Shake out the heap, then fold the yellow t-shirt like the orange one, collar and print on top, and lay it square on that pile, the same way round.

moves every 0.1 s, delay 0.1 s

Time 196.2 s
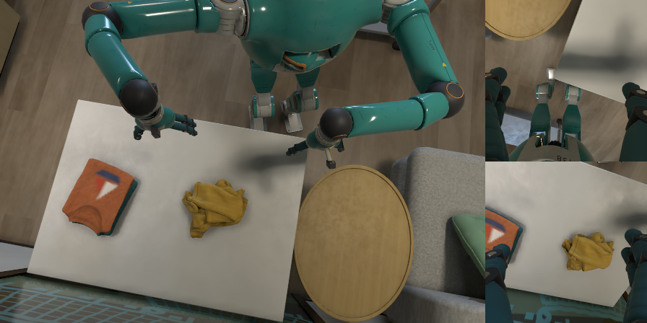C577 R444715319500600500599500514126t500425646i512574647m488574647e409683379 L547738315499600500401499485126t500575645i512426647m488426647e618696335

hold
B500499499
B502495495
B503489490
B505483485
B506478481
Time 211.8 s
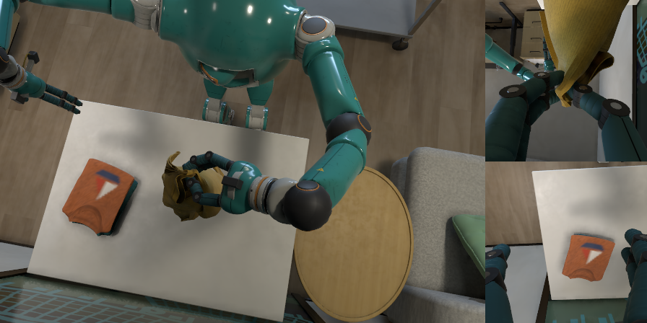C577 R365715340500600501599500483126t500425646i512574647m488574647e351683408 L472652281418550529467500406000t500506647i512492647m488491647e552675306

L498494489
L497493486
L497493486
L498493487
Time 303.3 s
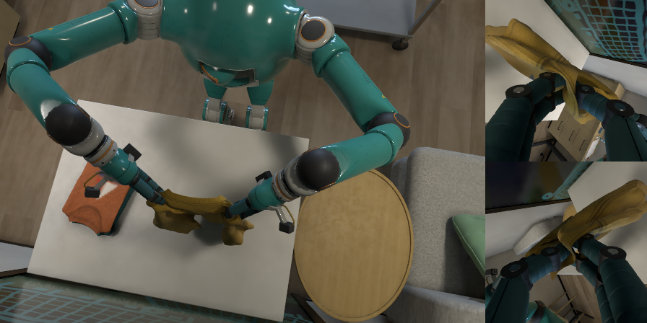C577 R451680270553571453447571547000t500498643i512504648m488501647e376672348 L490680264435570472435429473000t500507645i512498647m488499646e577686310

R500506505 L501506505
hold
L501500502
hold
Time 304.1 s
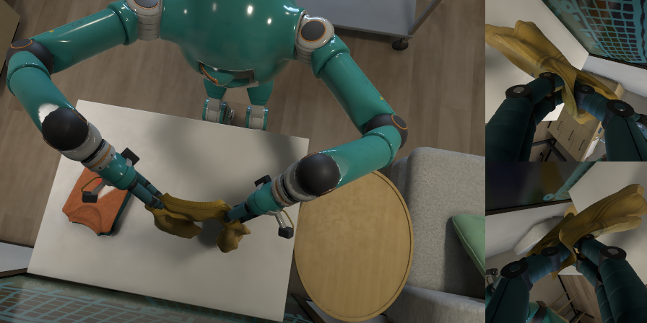C577 R451680269553571453447571547000t500498643i512504648m488501647e376672348 L490681263435571473435429473000t500507645i512498647m488499646e577686310

hold
hold
hold
hold
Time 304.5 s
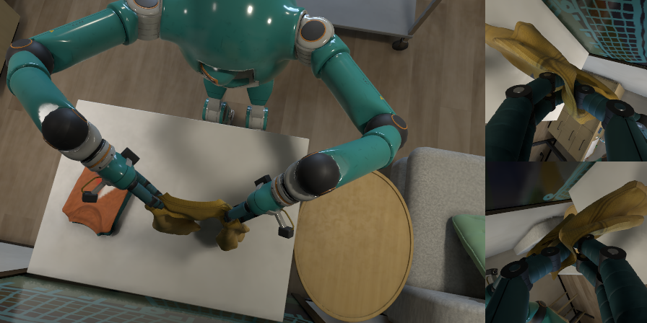C577 R451680269553571453447571547000t500498643i512504648m488501647e376672348 L490681263435571473435429473000t500507645i512498647m488499646e577686310

hold
hold
hold
hold
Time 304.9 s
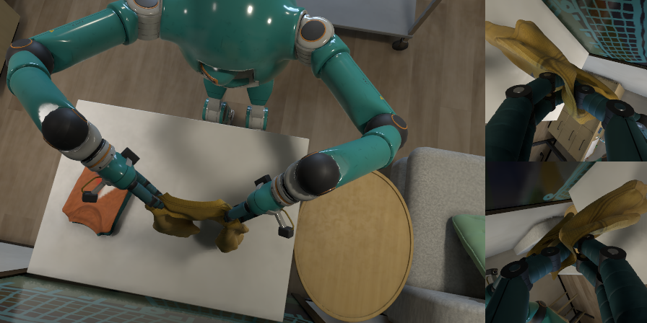C577 R451680269553571453447571547000t500498643i512504648m488501647e376672348 L490681263435571473435429473000t500507645i512498647m488499646e577686310

hold
hold
hold
hold
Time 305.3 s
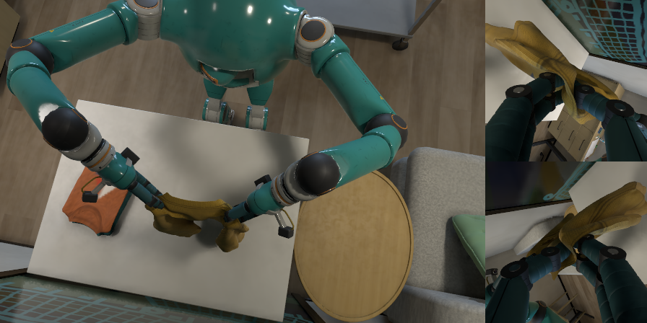C577 R451680269553571453447571547000t500498643i512504648m488501647e376672348 L490681263435571473435429473000t500507645i512498647m488499646e577686310

hold
hold
hold
hold
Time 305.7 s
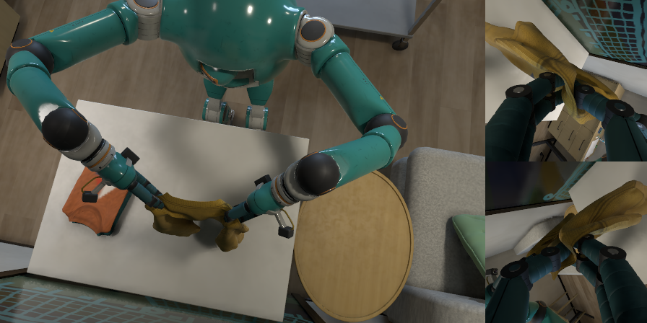C577 R451680269553571453447571547000t500498643i512504648m488501647e376672348 L490681263435571473435429473000t500507645i512498647m488499646e577686310

hold
hold
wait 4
R499500496499500500500 L499500496
R498500491499501500500 L498500491499499501500
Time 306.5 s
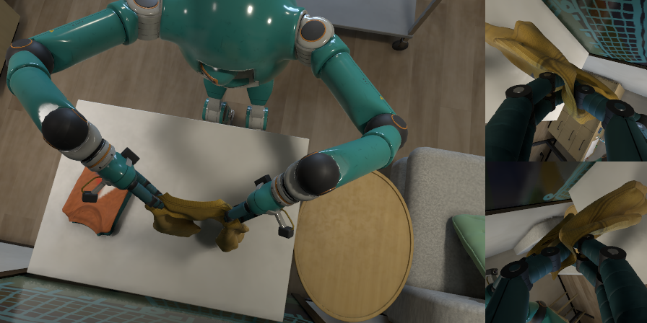C577 R451680269553571453447571547000t500498643i512504648m488501647e376672348 L490681263435571473435429473000t500507645i512498647m488499646e577686310

R496501485499502499500 L497501484499498501500
R495502480498503499500 L496502479499497502500
R493503475497504498500 L494503475498496503500
R493505473497505498500 L494505473498495503500
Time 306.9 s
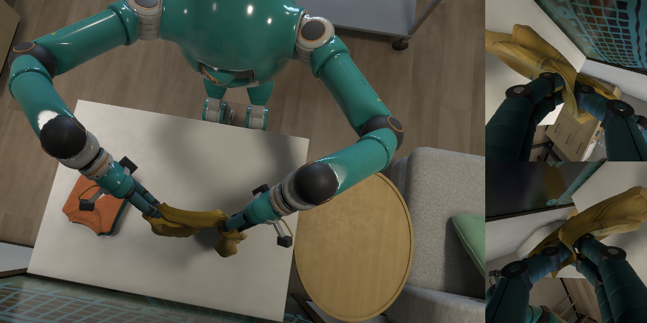C577 R450681263552569450449572547000t500498643i512504648m488501647e378673346 L488681257434569470437428472000t500507645i512498647m488499646e574687308

R494507473497505498500 L495507474498495503500
R495508476497505498500 L495508477497495503500
R496512479498504498500 L496512480497496502500
R496516482498503499500 L497517483
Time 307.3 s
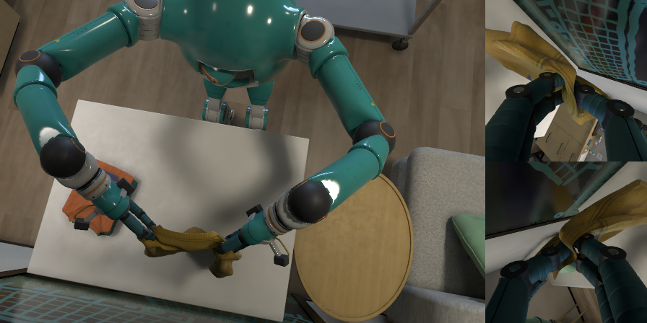C577 R447683252551566444455575547000t500498643i512505649m488501647e380675342 L486683246434566464442424470000t500507645i512498647m488499646e571689306

R497524486 L498524486
R498529489 L498529489
R499529494501500501500 L499529495
R500525501501499501500 L501526501501500499500
